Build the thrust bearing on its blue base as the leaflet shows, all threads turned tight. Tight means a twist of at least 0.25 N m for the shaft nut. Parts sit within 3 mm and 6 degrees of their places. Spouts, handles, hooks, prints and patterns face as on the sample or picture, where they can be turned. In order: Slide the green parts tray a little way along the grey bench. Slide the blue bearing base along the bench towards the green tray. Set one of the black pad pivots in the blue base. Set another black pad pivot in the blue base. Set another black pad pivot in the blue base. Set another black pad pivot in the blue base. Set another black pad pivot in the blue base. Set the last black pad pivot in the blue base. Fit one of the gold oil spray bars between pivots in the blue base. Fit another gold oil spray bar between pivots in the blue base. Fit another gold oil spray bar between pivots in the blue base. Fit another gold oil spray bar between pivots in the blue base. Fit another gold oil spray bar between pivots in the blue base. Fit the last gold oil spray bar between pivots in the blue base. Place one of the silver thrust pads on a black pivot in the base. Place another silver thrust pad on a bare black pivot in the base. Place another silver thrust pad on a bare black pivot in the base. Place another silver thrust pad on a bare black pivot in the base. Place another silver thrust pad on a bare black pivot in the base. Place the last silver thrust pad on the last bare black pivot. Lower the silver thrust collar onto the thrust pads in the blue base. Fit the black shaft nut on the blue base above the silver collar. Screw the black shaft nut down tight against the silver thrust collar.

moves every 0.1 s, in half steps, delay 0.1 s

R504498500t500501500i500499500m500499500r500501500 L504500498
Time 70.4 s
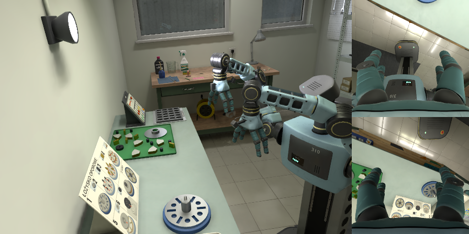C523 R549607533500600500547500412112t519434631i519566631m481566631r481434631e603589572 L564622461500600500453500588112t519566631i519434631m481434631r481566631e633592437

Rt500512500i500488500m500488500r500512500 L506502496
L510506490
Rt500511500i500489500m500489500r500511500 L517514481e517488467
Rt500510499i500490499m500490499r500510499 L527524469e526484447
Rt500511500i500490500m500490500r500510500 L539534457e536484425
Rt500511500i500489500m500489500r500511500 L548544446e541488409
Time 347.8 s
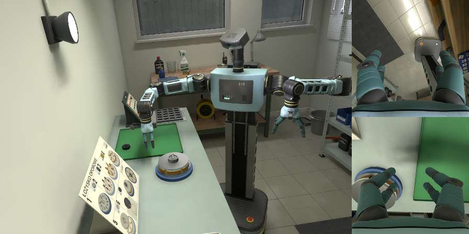C523 R449665558500600499481501598058t519463631i519538631m481537631r481463631e465610634 L627641515500600500409500543112t519566631i519434631m481434631r481566631e697598543

R400518591502460501500
R400520591501460503500
R401518590501462503500
R404520589501464503500
R411520582502468501500
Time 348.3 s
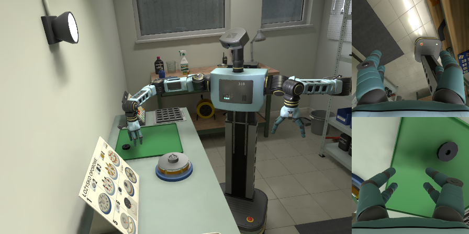C523 R427670578501600500453501588058t519463631i519538631m481537631r481463631e466608644 L627641515500600500409500543112t519566631i519434631m481434631r481566631e697598543

R421522572500474500500
R438526557499480502500
R454528541501484503500
R475530526501488503500
R488528514
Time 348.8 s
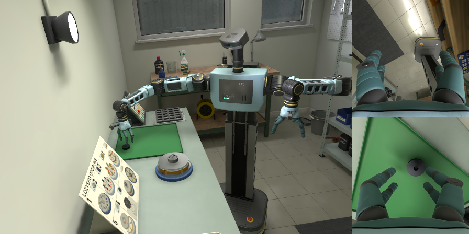C523 R411675592501600499437501577058t519463631i519538631m481537631r481463631e466609644 L627641515500600500409500543112t519566631i519434631m481434631r481566631e697598543

R497520505
R501514503
R502508501
hold
R503500499
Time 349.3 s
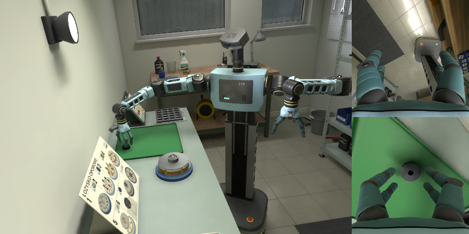C523 R409680594500600500434500576058t519463631i519538631m481537631r481463631e466611643 L627641515500600500409500543112t519566631i519434631m481434631r481566631e697598543

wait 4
R503500499
hold
hold
hold
R502498501t500501500i500498500m500499500r500502500
hold
hold
Rm500499500
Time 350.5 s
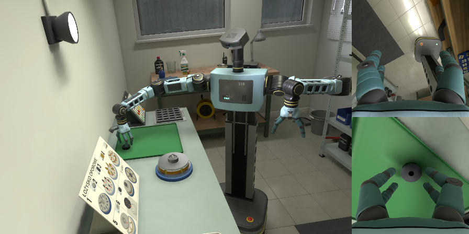C523 R409681594500600500435500576056t519464631i519536631m481536631r481464631e466611643 L627641515500600500409500543112t519566631i519434631m481434631r481566631e697598543

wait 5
R499510502500504500500
R498522503500508500500
R498532503
R501532503
R502526501
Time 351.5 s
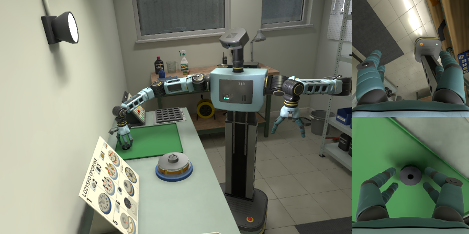C523 R408685594500600500437500578056t519464631i519536631m481536631r481464631e466612642 L627641515500600500409500543112t519566631i519434631m481434631r481566631e697598543

R502516501
R502508501
hold
hold
hold
Rt500505500i500495500m500495500r500505500
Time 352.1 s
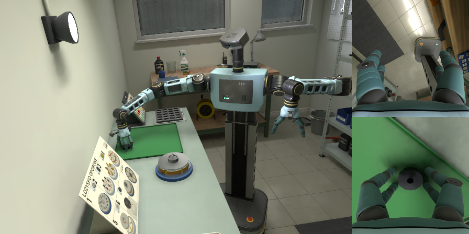C523 R408688594500600500437500578056t519464631i519536631m481536631r481464631e466613641 L627641515500600500409500543112t519566631i519434631m481434631r481566631e697598543

hold
Rt500505500m500495500r500505500
Rt500505500i500495500m500495500r500505500
Rt500505500i500495500m500495500r500505500
Rt500505500m500495500r500505500
Rt500506500i500495500m500495500r500505500
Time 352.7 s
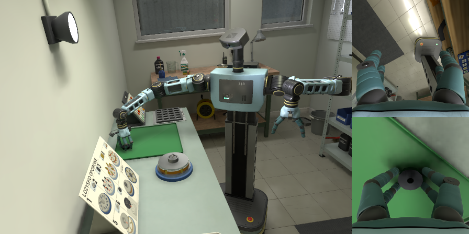C523 R408688594500600500437500578043t519471631i519530631m481530631r481471631e466613641 L627641515500600500409500543112t519566631i519434631m481434631r481566631e697598543

Rt500506500i500495500m500495500r500505500
Rt500501500i500499500m500499500r500501500
Rt500510497i500486497m500484496r500515496
Rt500519492i500471489m500470488r500529488
Rt500527488i500461481m500460480r500539480
hold
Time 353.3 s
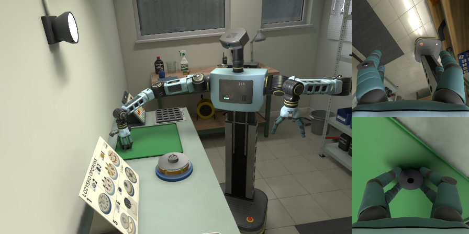C523 R408688594500600500437500578033t519476631i519525631m481525631r481476631e466613641 L627641515500600500409500543112t519566631i519434631m481434631r481566631e697598543

Rt499524490
R502498501500500500500i500463481r500536482
hold
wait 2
R503490502
R503482502
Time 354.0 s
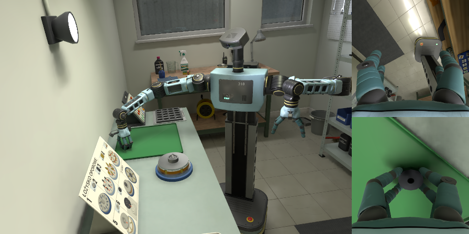C523 R408688594500600500437500578030t519478630i519524631m481525631r481477630e466613640 L627641515500600500409500543112t519566631i519434631m481434631r481566631e697598543

R502466501
R507452497
R521440483500494500500
R543438466500488500500
R569444443500478500500
